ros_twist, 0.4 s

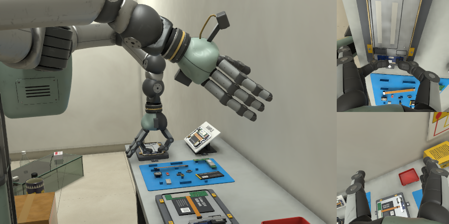R 441 -486 1188, 86 -9 -50, -29 -90 -33, 126, tips 0 -75 145, 23 74 147, 0 74 147, -23 74 147. L 410 168 872, -2 -2 -100, 99 -10 -2, 17, tips 0 19 129, 23 -93 137, 0 -15 131, -23 -93 137. Base. Camera 82 -1180 1298, 27 94 -20, 96 -28 -4

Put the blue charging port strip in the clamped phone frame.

right_twist: {linear: {x: 0.000, y: 0.000, z: 0.000}, angular: {x: 0.00, y: 0.00, z: 0.00}}
right_gripper: {position: 0.126}
right_thumb: {thumb_x: 0.000, thumb_y: 0.000, thumb_z: 0.000}
right_index: {index_x: 0.000, index_y: 0.000, index_z: 0.000}
right_middle: {middle_x: 0.000, middle_y: 0.000, middle_z: 0.000}
right_ring: {ring_x: 0.000, ring_y: 0.000, ring_z: 0.000}
left_twist: {linear: {x: 0.000, y: 0.000, z: -0.005}, angular: {x: 0.00, y: 0.00, z: 0.00}}
left_gripper: {position: 0.019}
left_thumb: {thumb_x: 0.000, thumb_y: 0.010, thumb_z: 0.004}
left_index: {index_x: 0.000, index_y: 0.000, index_z: 0.000}
left_middle: {middle_x: 0.000, middle_y: -0.015, middle_z: 0.005}
left_ring: {ring_x: 0.000, ring_y: 0.000, ring_z: 0.000}
cmd_vel: {linear: {x: 0.000, y: 0.000}, angular: {z: 0.000}}
